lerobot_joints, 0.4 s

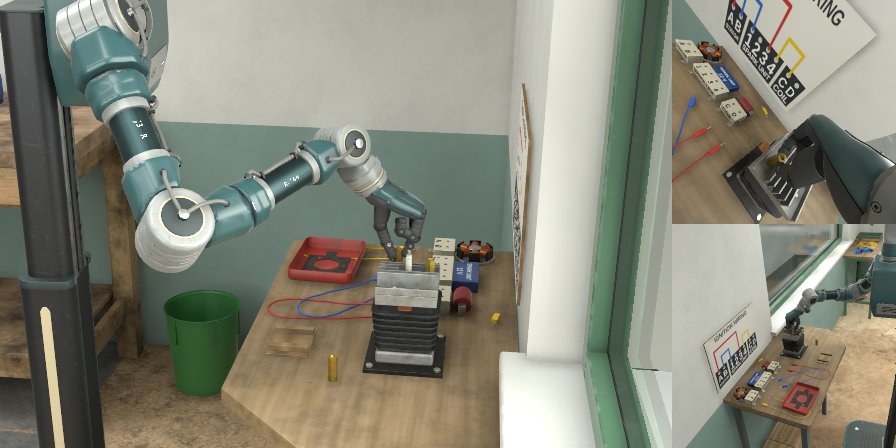R joints 26 37 -41 111 27 -72 31, 523 -98 178, 0 1 -100, 96 28 0, 1, tips 13 35 124, 16 58 125, 6 45 63, -10 42 57, -22 41 51. Torso joints 877. Base. Camera 475 -1678 829, -3 93 -36, 100 4 0
{"j1.pos": 26.2, "j2.pos": 36.7, "j3.pos": -41.0, "j4.pos": 110.8, "j5.pos": 27.1, "j6.pos": -71.6, "j7.pos": 31.3, "grip.pos": 1, "thumb_x.pos": 13.2, "thumb_y.pos": 35.1, "thumb_z.pos": 123.6, "index_x.pos": 16.3, "index_y.pos": 58.4, "index_z.pos": 125.4, "middle_x.pos": 6.5, "middle_y.pos": 44.7, "middle_z.pos": 63.2, "ring_x.pos": -10.0, "ring_y.pos": 41.7, "ring_z.pos": 56.6, "little_x.pos": -21.5, "little_y.pos": 41.1, "little_z.pos": 51.3, "t1.pos": 876.8, "forward.pos": 0.0, "left.pos": 0.0, "turn_left.pos": 0.0}

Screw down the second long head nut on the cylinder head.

{"j1.pos": 24.1, "j2.pos": 24.9, "j3.pos": -40.0, "j4.pos": 110.8, "j5.pos": 3.1, "j6.pos": -93.2, "j7.pos": 58.6, "grip.pos": 0, "thumb_x.pos": 18.9, "thumb_y.pos": 55.7, "thumb_z.pos": 115.6, "index_x.pos": 19.8, "index_y.pos": 37.8, "index_z.pos": 117.0, "middle_x.pos": 6.5, "middle_y.pos": 45.1, "middle_z.pos": 62.9, "ring_x.pos": -10.6, "ring_y.pos": 42.1, "ring_z.pos": 56.1, "little_x.pos": -21.3, "little_y.pos": 41.4, "little_z.pos": 50.9, "t1.pos": 876.9, "forward.pos": -0.1, "left.pos": 0.0, "turn_left.pos": 0.0}
